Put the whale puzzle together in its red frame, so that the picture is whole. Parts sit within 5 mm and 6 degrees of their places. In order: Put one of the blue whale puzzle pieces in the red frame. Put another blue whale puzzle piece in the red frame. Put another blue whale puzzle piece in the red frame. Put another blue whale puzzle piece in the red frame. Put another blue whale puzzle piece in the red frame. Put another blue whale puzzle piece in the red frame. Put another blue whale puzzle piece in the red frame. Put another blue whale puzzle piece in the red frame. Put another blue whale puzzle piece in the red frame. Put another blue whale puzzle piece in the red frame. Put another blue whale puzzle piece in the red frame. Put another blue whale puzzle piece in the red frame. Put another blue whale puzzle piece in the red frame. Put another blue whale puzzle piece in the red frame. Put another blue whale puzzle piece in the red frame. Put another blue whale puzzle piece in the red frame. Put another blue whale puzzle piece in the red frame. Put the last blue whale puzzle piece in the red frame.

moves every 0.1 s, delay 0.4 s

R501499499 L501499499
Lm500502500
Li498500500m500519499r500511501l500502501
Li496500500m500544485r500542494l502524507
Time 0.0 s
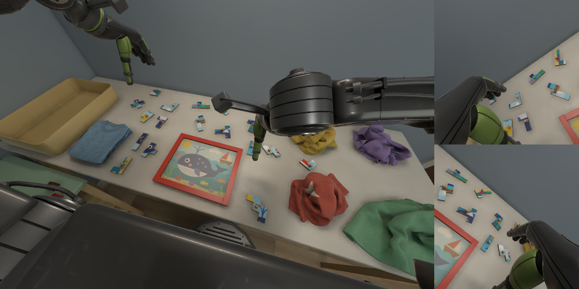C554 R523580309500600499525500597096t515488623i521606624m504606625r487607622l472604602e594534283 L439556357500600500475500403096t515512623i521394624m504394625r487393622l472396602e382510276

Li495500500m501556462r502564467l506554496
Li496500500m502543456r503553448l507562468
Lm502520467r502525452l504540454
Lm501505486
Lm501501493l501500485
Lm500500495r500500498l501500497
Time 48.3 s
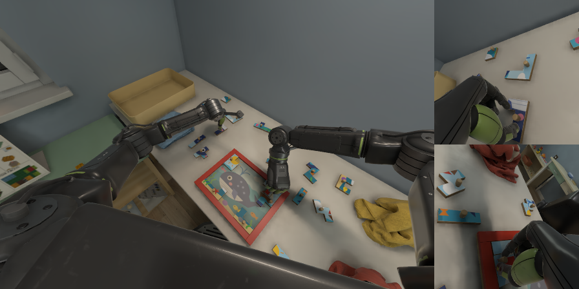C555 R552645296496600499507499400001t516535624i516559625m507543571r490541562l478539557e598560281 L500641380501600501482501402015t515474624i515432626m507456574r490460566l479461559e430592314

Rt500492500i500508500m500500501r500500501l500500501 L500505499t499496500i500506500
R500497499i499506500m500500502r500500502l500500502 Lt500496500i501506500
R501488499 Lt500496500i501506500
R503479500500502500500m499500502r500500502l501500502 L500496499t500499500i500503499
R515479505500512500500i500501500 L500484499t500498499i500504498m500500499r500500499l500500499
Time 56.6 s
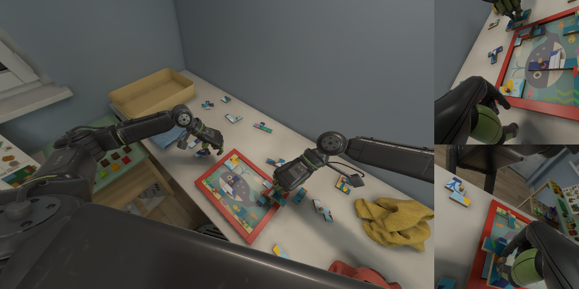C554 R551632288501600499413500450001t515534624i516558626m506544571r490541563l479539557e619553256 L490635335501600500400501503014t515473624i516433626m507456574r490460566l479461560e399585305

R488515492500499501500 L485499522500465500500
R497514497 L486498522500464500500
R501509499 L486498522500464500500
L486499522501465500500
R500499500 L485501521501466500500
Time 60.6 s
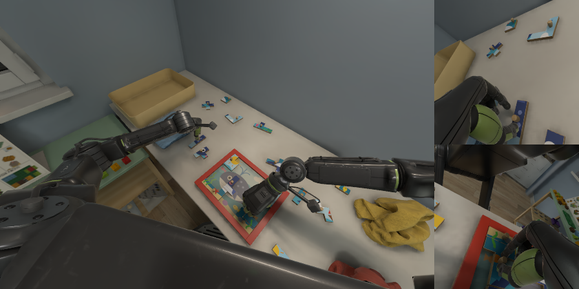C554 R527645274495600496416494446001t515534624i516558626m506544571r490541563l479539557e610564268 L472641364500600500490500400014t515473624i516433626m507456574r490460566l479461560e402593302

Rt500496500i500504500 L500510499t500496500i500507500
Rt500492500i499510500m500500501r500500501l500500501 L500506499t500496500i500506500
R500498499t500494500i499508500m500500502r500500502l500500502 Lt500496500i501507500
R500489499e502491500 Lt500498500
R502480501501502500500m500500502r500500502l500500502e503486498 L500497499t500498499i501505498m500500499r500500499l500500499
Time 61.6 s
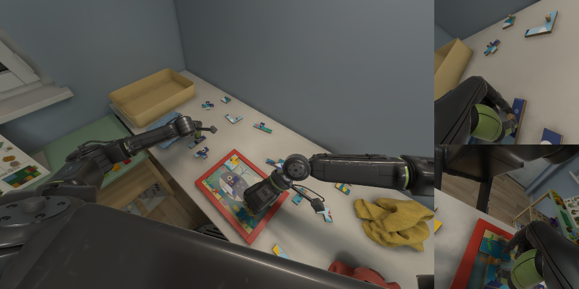C555 R528640275495600497414495449014t515526624i515567626m506543573r490541565l479539559e611561267 L472645364499600501490501400002t515468625i516444626m507456574r490460565l479461559e403595301

R531491534501532499500 L514490482500527500500
R530491534500532499500 L517497478500532500500
R531491533500531500500 L517499477500534500500
R531491533500531500500 L517499478500534500500
R531491533500531499500e503488492 L518499478500533500500e497489503
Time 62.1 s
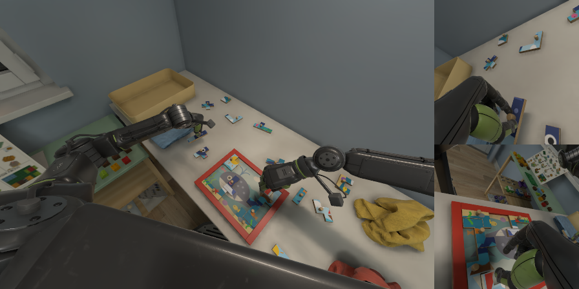C554 R543633291496600500400496497014t515526624i515567626m506543574r490541566l479539559e620554253 L475632360500600501470501405002t515467624i516444625m507456571r490460563l479460557e399589302

R531490534500532499500 L518499477500533500500
R530490533500531499500 L517499478499533500500
R530491532499531499500 L517500478499534500500
R528491531499530499500 L517499478500534499500t501496499m500500499r500499499
R522493525500524500500 L517499477500534499500
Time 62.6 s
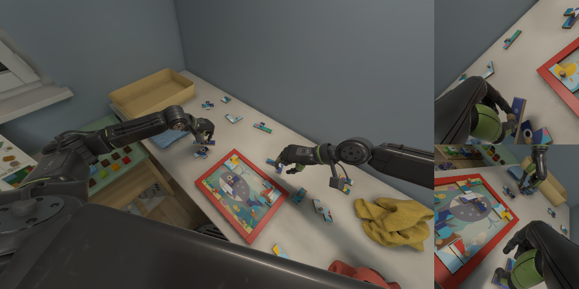C554 R560629310498600501416498554014t515526624i515567626m506543574r490541566l479539559e624550244 L484632348500600501421501439002t515467624i516444625m507456571r490460563l479460557e395585302

R516495517500517500500e498495505 L517499478500534500500
R508497508500509500500 L517499477500534500500
R502498502 L517499477500534500500
L517499477500533500500
L518499478500533500500
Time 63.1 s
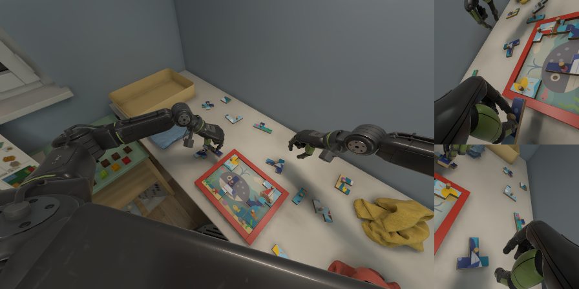C554 R575625326500600500452500588014t515526624i515567626m506543574r490541566l479539559e623546245 L494632337501600500400501497002t515467624i516444625m507456571r490459562l479460557e400584306

L517499478500534500500
L517499478500534500500
L517498478500533500500
L517499477500533500500
L517499478500534500500
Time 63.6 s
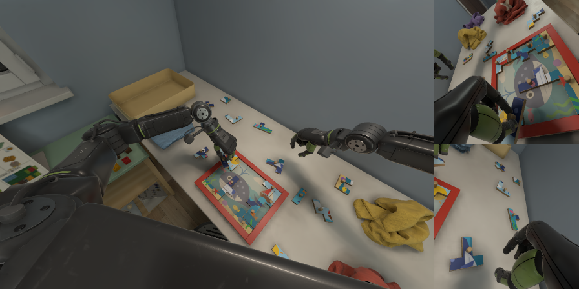C554 R576625327500600500457500590014t515526624i515567626m506543574r490541566l479539559e623545246 L503632325501600500417501556002t515467624i516444625m507456570r490459562l479460557e414586313

L517499478500533501500
L517499478500533500500
L516502478500531500500
L512507483500525500500
L508512488500517500500
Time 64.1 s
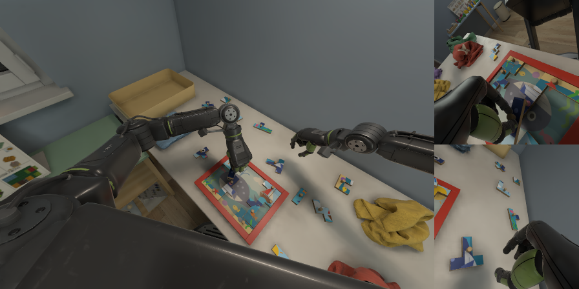C555 R576625327500600500457500590014t515526624i515567626m506543574r490541566l479539559e623545246 L512632313501600499466501594002t515467624i516444625m507456570r490459562l479460557e434587318

L503514494500509500500
L500513497
L499507499
L499502499
hold
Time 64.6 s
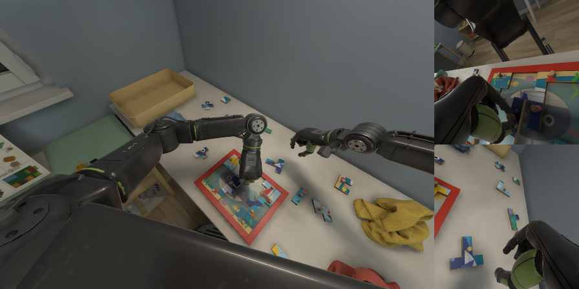C554 R576625327500600500457500590014t515526624i515567626m506543574r490541566l479539559e622545246 L519636304500600499511501599002t515467624i516444625m507456570r490459562l479460557e453587318

hold
hold
hold
R498498499 L498499500
R497498499 Le501496503
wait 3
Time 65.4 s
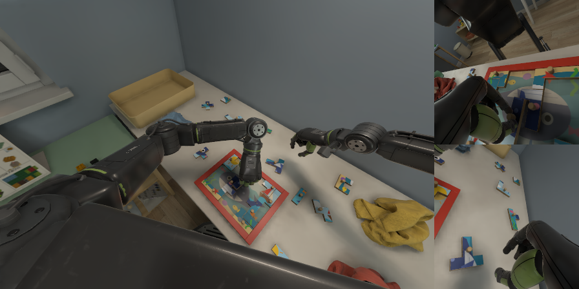C554 R576625327500600500457500590014t515526624i515567626m506543574r490541566l479539559e622545246 L519639304500600499512501599002t515467624i516444625m507456570r490459562l479460557e454588317

hold
L498502498503496497500
L497505496506493495500
L497505497
L498504498
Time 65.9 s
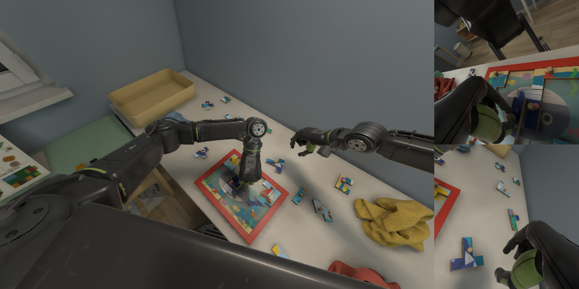C554 R575625327500600500457500590014t515526624i515567626m506543574r490541566l479539559e622545246 L519639304500600499512501599002t515467624i516444625m507456570r490459562l479460557e454587318

L499505499
L499505499
L499505500
L498505500
L498503499
